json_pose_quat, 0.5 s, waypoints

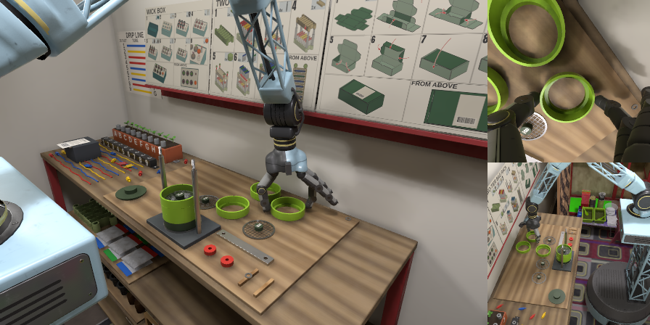R 754 28 823, 6 -7 -100, 65 -76 9, 100, tips 0 -64 176, 30 124 157, 0 59 178, -30 124 157. Base. Camera 81 -400 1275, 69 62 -38, 66 -75 -2
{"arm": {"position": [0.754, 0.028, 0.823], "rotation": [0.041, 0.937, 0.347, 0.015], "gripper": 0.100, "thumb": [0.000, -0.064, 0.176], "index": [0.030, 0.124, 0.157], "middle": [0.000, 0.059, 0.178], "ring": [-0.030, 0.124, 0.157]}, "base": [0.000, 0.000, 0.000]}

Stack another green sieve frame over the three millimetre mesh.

{"arm": {"position": [0.754, 0.029, 0.820], "rotation": [0.041, 0.937, 0.347, 0.016], "gripper": 0.080, "thumb": [0.000, -0.056, 0.177], "index": [0.030, 0.117, 0.163], "middle": [0.000, 0.040, 0.177], "ring": [-0.030, 0.117, 0.163]}}
